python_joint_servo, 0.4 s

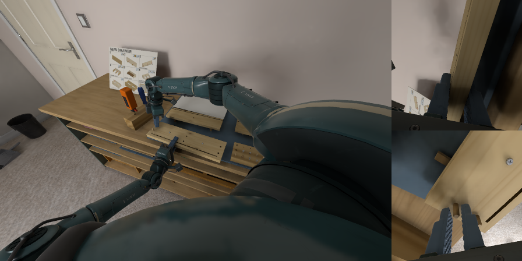R joints 79 28 -92 51 -84 72 126, 613 -221 74, 4 18 -98, -97 25 1, 14. L joints 52 -5 -107 56 -91 -32 66, 472 -245 44, 49 -87 0, 0 0 -100, 18. Torso joints 468. Base. Head -40 46. Camera 91 -51 547, 53 -45 -72, -64 -77 0
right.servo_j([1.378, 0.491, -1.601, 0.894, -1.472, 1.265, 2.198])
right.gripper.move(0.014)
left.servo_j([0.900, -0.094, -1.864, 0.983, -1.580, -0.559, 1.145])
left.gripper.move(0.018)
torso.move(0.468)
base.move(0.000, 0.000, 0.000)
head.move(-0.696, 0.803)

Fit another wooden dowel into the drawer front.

right.servo_j([1.397, 0.477, -1.619, 0.892, -1.490, 1.288, 2.219])
left.servo_j([0.902, -0.093, -1.866, 0.981, -1.580, -0.553, 1.149])
left.gripper.move(0.000)
